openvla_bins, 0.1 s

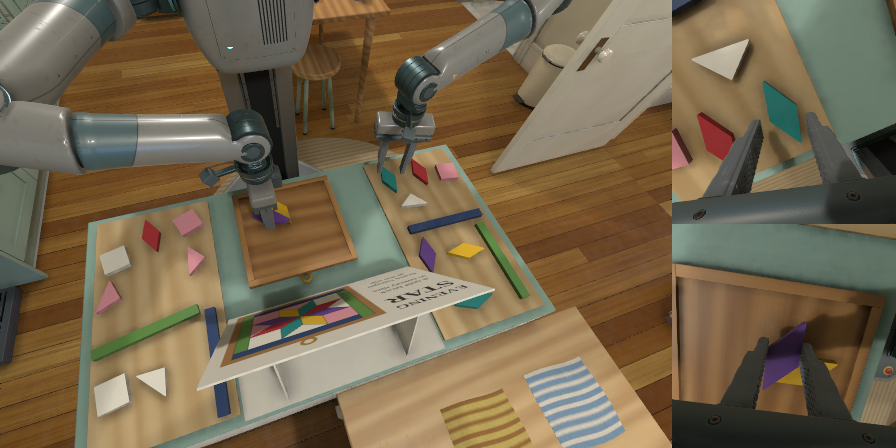R -163 -16 757, -5 50 86, -31 -83 47, 36. L 147 -150 848, -5 51 86, -100 -2 -5, 50. Base. Camera 701, 5 -50 -86

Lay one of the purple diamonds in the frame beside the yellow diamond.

128 130 131 127 120 133 52 127 132 134 128 128 128 100 128 128 128
